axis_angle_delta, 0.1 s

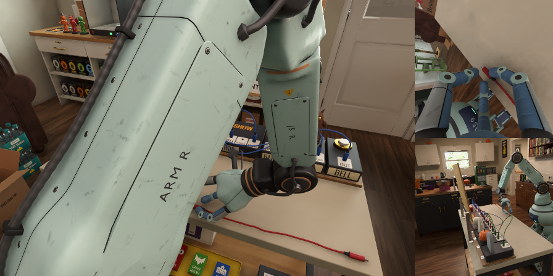R 322 24 32, -1 74 -67, 0 -67 -74, 22, tips 0 -19 146, 17 10 147, -17 10 147. Base. Camera -41 -135 491, 77 30 -56, 36 -93 0

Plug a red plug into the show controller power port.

position: 0.1 0.4 -0.3; gripper: 2.3; thumb: 0.0 0.0 0.0; index: 0.0 0.0 0.0; middle: 0.0 0.0 0.0
base: 0.0 0.0 0.0
